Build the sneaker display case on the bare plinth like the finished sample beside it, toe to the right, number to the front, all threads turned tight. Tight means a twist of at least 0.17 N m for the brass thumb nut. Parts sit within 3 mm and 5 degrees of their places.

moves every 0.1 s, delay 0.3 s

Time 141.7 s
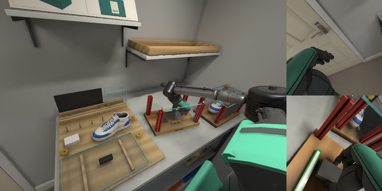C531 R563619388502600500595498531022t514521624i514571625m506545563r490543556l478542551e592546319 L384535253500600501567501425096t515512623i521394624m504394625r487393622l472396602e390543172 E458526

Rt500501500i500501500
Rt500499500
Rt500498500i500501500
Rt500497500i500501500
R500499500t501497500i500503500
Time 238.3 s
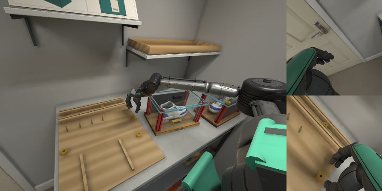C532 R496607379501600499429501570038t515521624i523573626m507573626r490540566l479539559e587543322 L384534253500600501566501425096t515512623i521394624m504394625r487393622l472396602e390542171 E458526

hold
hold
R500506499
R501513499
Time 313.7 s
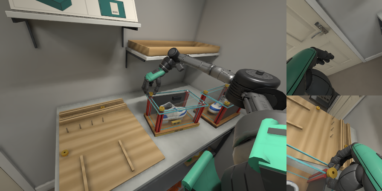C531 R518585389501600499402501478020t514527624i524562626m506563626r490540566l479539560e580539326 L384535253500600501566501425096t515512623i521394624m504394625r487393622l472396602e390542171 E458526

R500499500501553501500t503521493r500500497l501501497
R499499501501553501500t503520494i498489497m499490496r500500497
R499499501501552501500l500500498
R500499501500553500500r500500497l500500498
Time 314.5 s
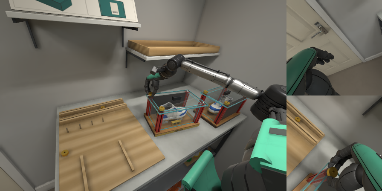C531 R518585390501600499445501584016t514531624i524561625m506563625r491540560l479540555e595545315 L384535253500600501567501425096t515512623i521394624m504394625r487393622l472396602e390542171 E458526

R502499501500554500500r500501498l500501498
R502499501500554500500
R502500501500553500500t501518494i498491497m500492497
R502499500500553499500t501521493i498490497m500492497r500502499
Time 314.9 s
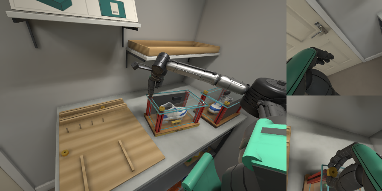C531 R518585390500600500515500599016t515531624i524561625m506563625r490540558l478541553e588541321 L384535253500600501566501425096t515512623i521394624m504394625r487393622l472396602e390542171 E458526

R502499499500550499500e458490516
R502499499500533500500
R502499499500514500500m499491496
hold
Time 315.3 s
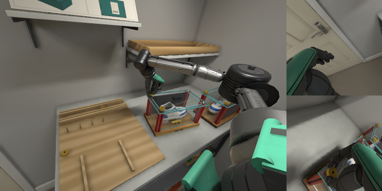C531 R518585390500600501577499564016t516531624i524561625m506562625r490541556l478541551e573536330 L384535253500600501567501425096t515512623i521394624m504394625r487393622l472396602e391542171 E458526

R503499499499500500500
hold
hold
R502499499499498500500t501511497i499495498m500496498
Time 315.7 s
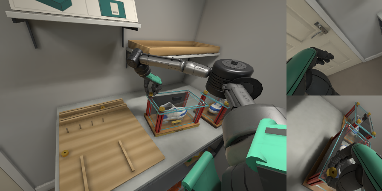C531 R518585390501600501592498539016t515530624i524560626m506562625r490543556l478542551e565535332 L384536254500600501566501425096t515512623i521394624m504394625r487393622l472396602e391542170 E458526

R501499499499495500500t501500500i500501500m500499500
R501498499499489500500t500499500m500501500
R501498499499481501500t500499500i500502500m500502500
R501499500499465501500t499499500i500502500m500503500
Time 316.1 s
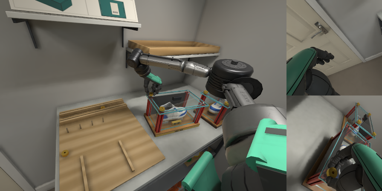C531 R518585390502600501592498540017t515530625i524560625m506562625r490543556l478542551e565535332 L384536253500600501567501425096t515512623i521394624m504394625r487393622l472396602e391542170 E458526

R500500500499451500500t499499500i500503500m500504500
R500499500500443500500t499497499i500506500m500504500r500500503l500500502
R500499499500441501500r500499504l500499503
R500500499500441501500t500499500i499503500r500498507l501498506
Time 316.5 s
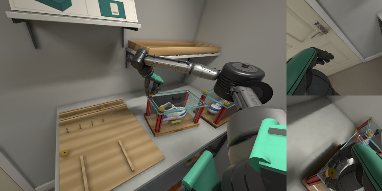C531 R518585390501600500572499569022t515527625i524563626m506565625r490543556l478542551e571536330 L384536254500600501566501425096t515512623i521394624m504394625r487393622l472396602e390542171 E458526

R500500499500441500500
R500500500500442500500r500500504l500500503
R500499500499443501500r500500502l500500502
R500500500499444501500r500500502l500500502
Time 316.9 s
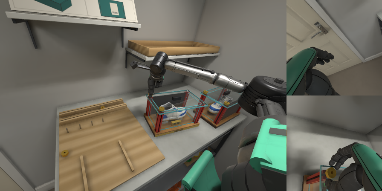C531 R518585390501600500501500600029t515525624i524568626m506568625r490541561l478540555e588541321 L384535254500600501566501425096t515512623i521394624m504394625r487393622l472396602e390542171 E458526

R500499500500446501500l501499502
R500500500500446501500r500500502
R500500500499445501500
R500500500499443501500e471488523 Le499500500
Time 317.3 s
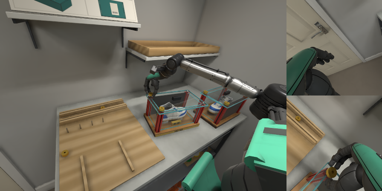C531 R518585390502600499431502572028t515525625i523568626m506568625r490541564l478540558e595544316 L384535254500600501567501425096t515512623i521394624m504394625r487393622l472396602e390542171 E458526

R500501500499442501500
R500499501500455501500
R499501500500477501500
hold
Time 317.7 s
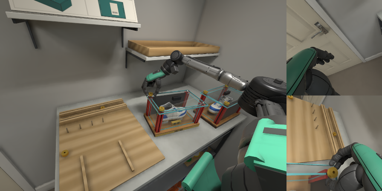C531 R518585389502600499400502504028t515525625i523568626m506568625r490541566l479539559e588542321 L384535254500600501567501425096t515512623i521394624m504394625r487393622l472396602e390542171 E458526

hold
hold
hold
Rt500502500i500499500
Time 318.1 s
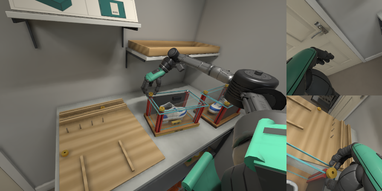C531 R518585390501600500403500474028t515525625i523568626m506568625r490541566l479539559e580539327 L384536254500600501567501425096t515512623i521394624m504394625r487393622l472396602e390542171 E458526

Rt500506500i500494500m500496501
R500500500499501499500t500506500
Rt500506499i500494499m500495500
R499500499500502500500t500500499i500494500m500494500
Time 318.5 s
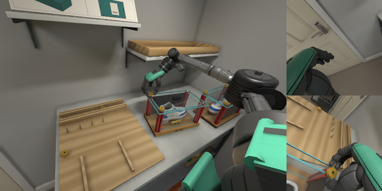C531 R518585390501600500403501474027t515526625i523568626m506568625r490541566l479539559e580539327 L384535254500600501567501425096t515512623i521394624m504394625r487393622l472396602e390542171 E458526

R499500499500505500500t500502499i500498499m500499499
R500499500500512500500t501510497i500497499m500496498r500500499
R501500501500528500500t502520495i499495498m500494497r500500497l500500498
R501500500501542500500t503525492i498491497m500491496
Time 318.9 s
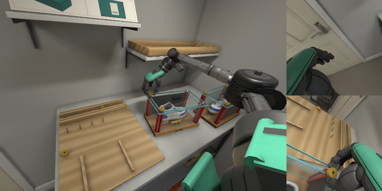C531 R517585390501600499403501476019t515528625i524561626m506563626r490541566l479539559e579539327 L384535254500600501566501425096t515512623i521394624m504394625r487393622l472396602e390542171 E458526

R500499500501550500500r500500497l501500497
R499499500501552500500t503521493i498490496m500490496r500500497
R499499501501553501500i498489496l501501497
R499499501501553501500t504521493r500500497
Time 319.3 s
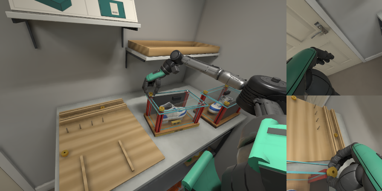C531 R518586390502600499402502518016t514532624i524561625m506563625r490541563l479539558e587541322 L384535254500600501567501425096t515512623i521394624m504394625r487393622l472396602e390542171 E458526

R499499501500553500500
R499499501500553500500i498490497r500500497l500500498
R499499501500553500500
R500499501501553500500
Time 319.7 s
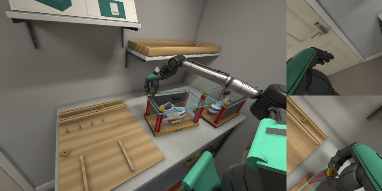C531 R517586390501600499438501579016t514531624i524561625m506563625r490541560l479540555e595544315 L384535254500600501567501425096t515512623i521394624m504394625r487393622l472396602e390542171 E458526

R500499501500554499500r499501498l500501498e470485523 Le499500500
R500499501500554499500
R501499501500554498500
R501499501500553499500t506522493m499490496r500501499l500501499
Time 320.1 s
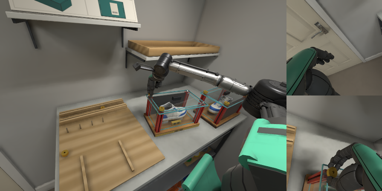C531 R517586390500600500505500600016t514531624i524561625m506563625r491541558l479540553e591543319 L384535254500600501567501425096t515512623i521394624m504394625r487393622l472396602e390542171 E458526

R501499500500553499500e454487521
R501499500499550499500
R501499500499534499500
R501499500499515499500
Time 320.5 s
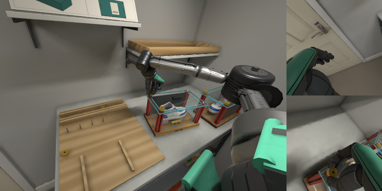C531 R518585390500600501570500571016t514531624i524561625m506563625r490542556l478541551e577537328 L384535253500600501567501425096t515512623i521394624m504394625r487393622l472396602e390542171 E458526

hold
hold
R501499499499499499500t502511497i499495498m500495498
R501499499499496499500t499500500i500499500m500501500
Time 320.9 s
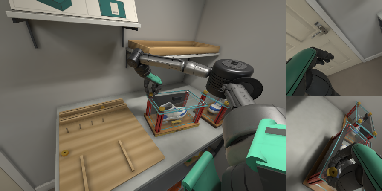C531 R518585390500600501592499540015t515532624i524561625m506563625r490542556l478542551e565535332 L384535253500600501567501425096t515512623i521394624m504394625r487393622l472396602e390542171 E458526

R501498499499489499500t500499500i500501500
R501497500500481500500t500499500i500501500m500502500
R501498500499466500500t500499500i500502500m500502500
R500498500499452500500t500498500i500503500m500503500
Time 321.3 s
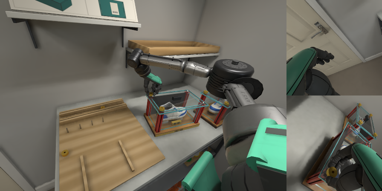C531 R518585390501600500590499543018t515530625i524562626m505564625r490542556l478542551e565535332 L384535253500600501567501425096t515512623i521394624m504394625r487393622l472396602e390542170 E458526

R501499499499444500500t499495499i500505500m500504500r500500503l500499503
R501499499500441501500m500502500r500499504
R501500500500441501500t500498500i499503500m501501500r500498508l501498506
R500500500500441500500
